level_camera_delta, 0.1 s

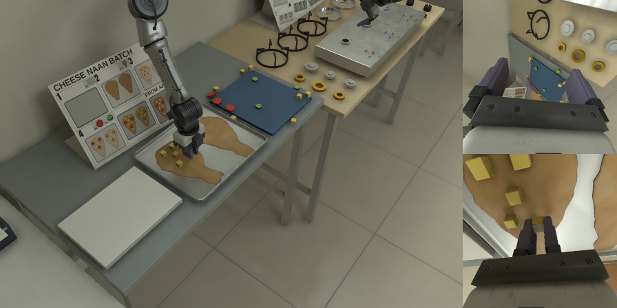R -128 1021 984, 0 100 0, 63 0 77, 16. L 462 774 1474, -54 71 45, 54 71 -46, 94. Base. Camera 1065, 0 72 69, 100 -1 0

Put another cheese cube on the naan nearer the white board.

R498516500500500500510 L500500500
